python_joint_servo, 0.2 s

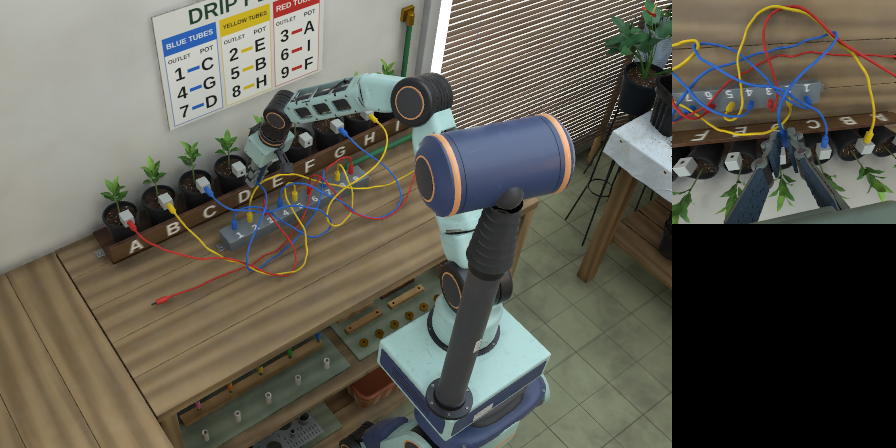R joints 12 40 32 90 -31 38 20, 660 115 174, 34 8 -94, -21 98 1, 13. Torso joints 368. Base. Camera -536 780 1486, 54 -41 -73, -58 -82 4
arm.servo_j([0.212, 0.698, 0.555, 1.566, -0.542, 0.655, 0.344])
arm.gripper.move(0.013)
torso.move(0.368)
base.move(0.000, 0.000, 0.000)

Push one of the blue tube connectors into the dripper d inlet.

arm.servo_j([0.108, 0.738, 0.441, 1.538, -0.575, 0.619, 0.527])
arm.gripper.move(0.000)
